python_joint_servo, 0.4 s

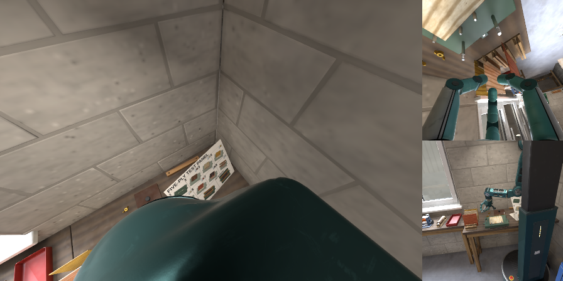R joints -67 2 96 -26 -93 -32, 288 360 169, 27 56 -78, -34 82 47, 22, tips 0 -20 152, 16 9 152, -16 9 152. Torso joints 835. Base. Camera 83 -47 968, 41 -37 -83, -66 -75 0
arm.servo_j([-1.173, 0.042, 1.672, -0.445, -1.628, -0.559])
arm.gripper.move(0.022)
arm.move_thumb(0.000, -0.020, 0.152)
arm.move_index(0.016, 0.009, 0.152)
arm.move_middle(-0.016, 0.009, 0.152)
torso.move(0.835)
base.move(0.000, 0.000, 0.000)

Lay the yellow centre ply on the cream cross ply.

arm.servo_j([-1.079, 0.248, 1.443, -0.552, -1.339, -1.117])
arm.gripper.move(0.026)
arm.move_thumb(0.000, -0.021, 0.153)
arm.move_index(0.018, 0.011, 0.153)
arm.move_middle(-0.018, 0.010, 0.153)
